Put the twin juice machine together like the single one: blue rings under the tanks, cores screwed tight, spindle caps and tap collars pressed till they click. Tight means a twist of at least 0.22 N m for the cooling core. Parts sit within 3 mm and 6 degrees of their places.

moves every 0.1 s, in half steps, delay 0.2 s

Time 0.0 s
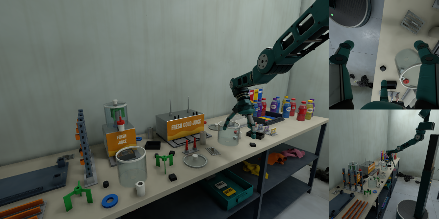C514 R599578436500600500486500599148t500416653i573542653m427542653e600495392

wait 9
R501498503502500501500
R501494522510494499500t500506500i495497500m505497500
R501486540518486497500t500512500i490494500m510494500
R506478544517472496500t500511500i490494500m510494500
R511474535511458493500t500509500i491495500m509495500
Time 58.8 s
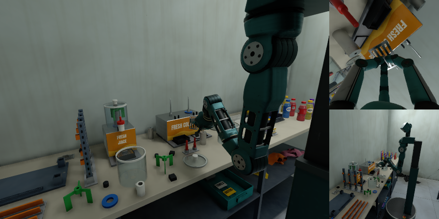C514 R543575461470541586459413527001t500493651i510506652m494504651e571577367

R472516520498432446500t501509495m514496492
R474518518498434446500t501509495m514496492
R472520520496436444500t501509495i481489488m514497493
R469522519494436444500t501509495m514497493
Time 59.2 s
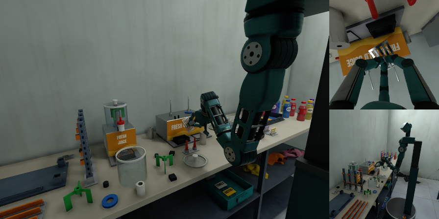C514 R536578465450558565421438495001t500493651i510506652m494504651e568576377

R468524520492438442500t501509495m514497493
R469528522491438441500t501509495m514497492
R469530525488438440500t501509495m514497492
R473530527486440440500t501509495m514497492
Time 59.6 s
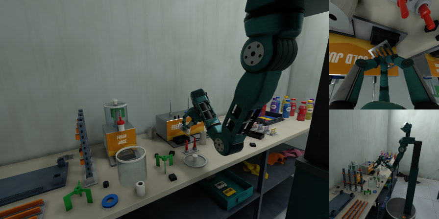C514 R530584469456582538414474456001t500493651i510506653m494504651e562572389

R474532526485444443500t501509495i481489487m514497493
R481532521487454452500t501509495m514497493
R487532513490464465500t501509495m514497493
R495520507495480481500t501509495m514497492
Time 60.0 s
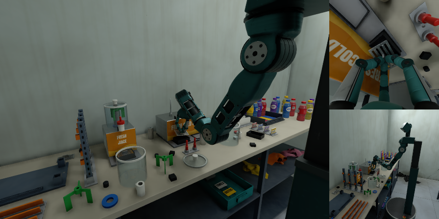C514 R524592474485598514436501423001t500493651i510506652m494504651e552565400

R498506501t501509495m514497493
Rt501509495m514498493
Rt501509495m514498493
R500502500498500501500t501509495m514498493
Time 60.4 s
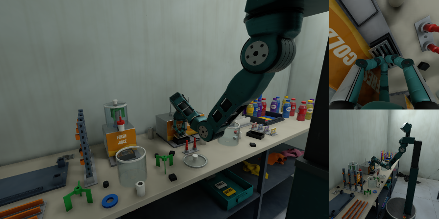C514 R524595475497600509446506416001t500493651i510506652m494504651e548563403

R501506502494500502500t501509495i481488487m514498493
R501512502490498500500t501509495m514498493
R500516500t501509495m514498493
R500518500t501509495m514498493
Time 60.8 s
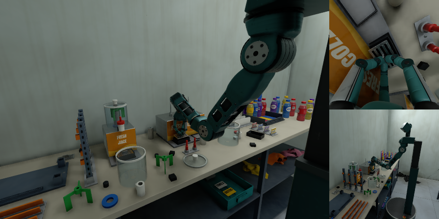C514 R524596475496600506447503416001t500493651i510506652m494504651e548562403

R502518499t502509495m514498493
R500512500t502509495m514498493
R500506500t502508495i481488487m514498493
R501502502498500501500t502508495i481488487m514499493
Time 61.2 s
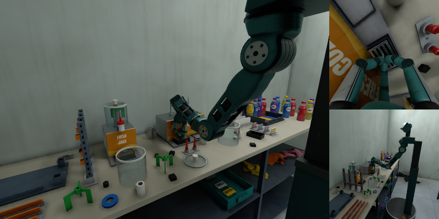C514 R524600475496600504447502415001t500493651i510506652m494504651e548562404

Rt502509496i481488487m514499494
R500500500t502509496i481488487m513499494
Rt501506497i485491491m510498496
Rt500502498i495497497m504500498
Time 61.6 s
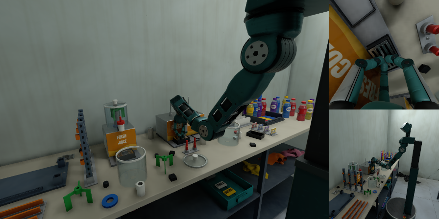C514 R524600475496600504447501415001t500493651i510506652m494504652e549562404

Rt500499500i501500500m500500499
Rt500499500m499501500
Rt500498500i501501500m498501500
Rt500497500m498501500
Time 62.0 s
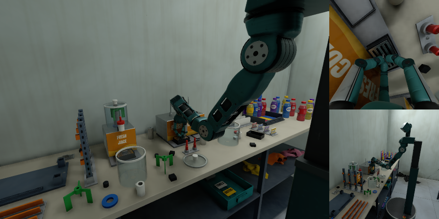C514 R524600475496600504447501415004t500491652i512507653m493504652e549563403

Rt500494500i504502499m494504500
Rt500493500i505503499m492505500
Ri503502499
Ri501501500
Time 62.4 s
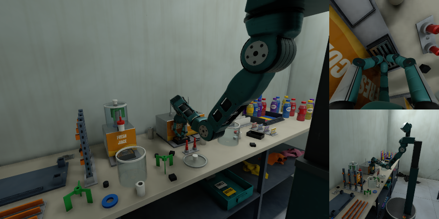C514 R524600475496600504447501415012t500487652i514508652m489506652e549563403

Rt500498501m499501501
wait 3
R494474492
R483450478500496500500t500497500i502501500m498501500
R461452454500490500500t500492500i507504500m493504500
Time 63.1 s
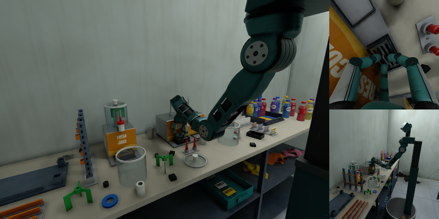C514 R524600475496600504447501415021t500482653i516509652m484509653e549563403

R444464432500486500500t500487500i512507500m488507500
R433472425500486500500t500484500i515509500m485509500
R430474428500486500500t500484500i515509500m485508500
R425474432497484500500
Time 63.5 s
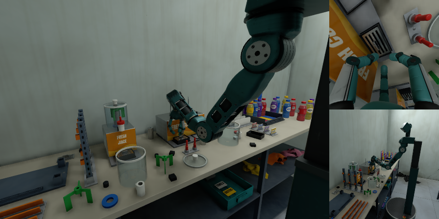C514 R516591466495600504453502412034t500474653i522513652m478513653e545563400

R425474437497482500500
R422472440499482498500
R420472441500482500500
R419472439498482501500
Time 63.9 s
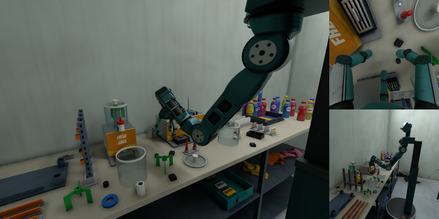C514 R500585451495600504464502407066t500458653i536521652m464521653e537563394

R420472438498482501500
R422474440500482500500
R422474437501480502500
R427474433500480503500
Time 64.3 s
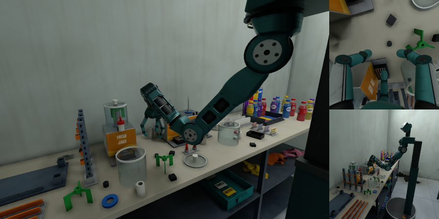C514 R482579437495600503477502403068t500458653i537521652m463521653e527559390

R428476429498482501500
R433480425498482501500
R439482420497480502500
R444486414498482504500
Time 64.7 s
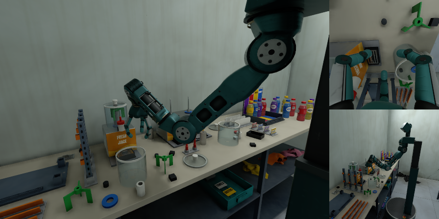C514 R465573422494600502491502400068t500458653i537521652m463521653e518553384

R452490410500484503500
R461494406501484502500
R467500401502486503500
R474508400504488502500
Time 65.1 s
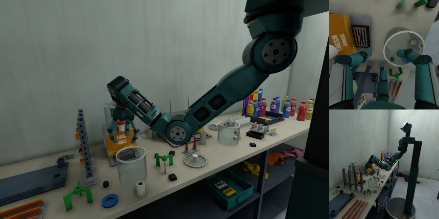C514 R453570404493600501505501400068t500458653i537521652m463521653e512550375

R480516401504490502500
R484528403
R486542409500502500500
R490562426498512497500
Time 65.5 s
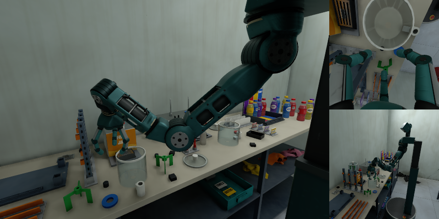C514 R447571382491600503514504401068t500458653i537521652m463521653e510550363

R494578444495520494500
R500588467494528492500
R505592483494532492500
R509582495497526492500
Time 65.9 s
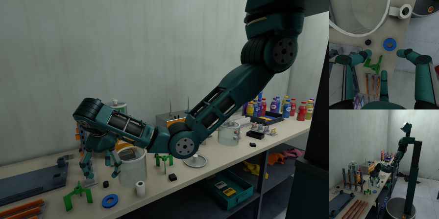C514 R445585365494600503507503400068t500458653i537521652m463521653e511550354

R510566503498518494500
R508536504498510497500
R503510500
hold
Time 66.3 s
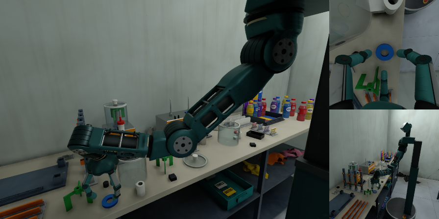C514 R446603363500600501487501401068t500458653i537521652m463521653e510549354

hold
hold
R501510502
R501522502
R503528500
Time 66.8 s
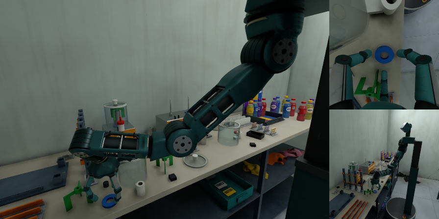C514 R447604363500600500486500401068t500458653i537521652m463521653e510549354

R502526499501502502500
R502516499
R500504500500500500500
hold
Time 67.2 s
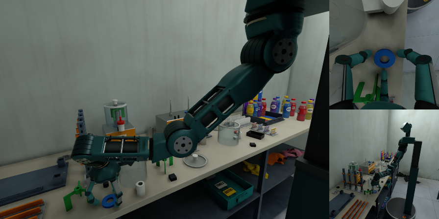C514 R447609363500600500485500401068t500458653i537521652m463521653e510549354

Rt500503500i498499500m502499500
Rt500506500i496498500m504498500
hold
Rt500506500i496498500m504498500
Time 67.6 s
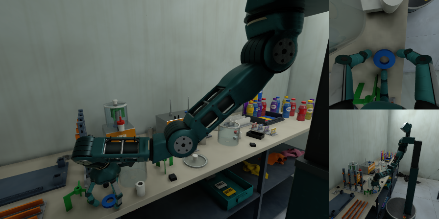C514 R447610363500600500485500401067t500459653i537521652m464521652e510549354

Rt500506500i496498500m504498500
Rt500506500i496498500m504498500
Rt500506500i496498500m504498500
Rt500506500i496498500m504498500
